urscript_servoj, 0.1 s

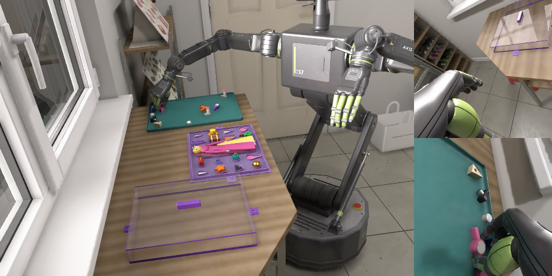R joints 106 104 -114 92 82 -41 -22, 372 -642 21, 4 -31 -95, 99 12 0, 12, tips 15 28 124, 16 66 125, 7 44 71, -10 40 63, -21 39 57. L joints 102 68 -72 116 79 -89 47, 453 287 242, 0 0 -100, -100 0 0, 96, tips 15 12 123, 21 -106 124, 4 -106 125, -13 -107 122, -28 -104 102. Torso joints 302. Base. Camera 1428 668 762, -62 -61 -49, -65 75 -11
servoj([1.8456, 1.8238, -1.9856, 1.6059, 1.4231, -0.7206, -0.3888]) # right
rq_move(224) # right
set_thumb([0.015, 0.028, 0.124]) # right
set_index([0.016, 0.066, 0.125]) # right
set_middle([0.007, 0.044, 0.071]) # right
set_ring([-0.010, 0.040, 0.063]) # right
set_little([-0.021, 0.039, 0.057]) # right
servoj([1.7815, 1.1784, -1.2612, 2.0290, 1.3846, -1.5585, 0.8253]) # left
rq_move(0) # left
set_thumb([0.015, 0.012, 0.123]) # left
set_index([0.021, -0.106, 0.124]) # left
set_middle([0.004, -0.106, 0.125]) # left
set_ring([-0.013, -0.107, 0.122]) # left
set_little([-0.028, -0.104, 0.102]) # left
set_torso([0.302])
set_base([0.000, 0.000, 0.0000])

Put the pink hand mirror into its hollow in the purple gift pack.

servoj([1.8501, 1.8322, -1.9394, 1.6191, 1.4230, -0.7709, -0.3916]) # right
rq_move(255) # right
set_thumb([0.016, 0.038, 0.121]) # right
set_index([0.016, 0.055, 0.122]) # right
set_middle([0.007, 0.044, 0.069]) # right
set_ring([-0.010, 0.040, 0.060]) # right
set_little([-0.020, 0.040, 0.055]) # right
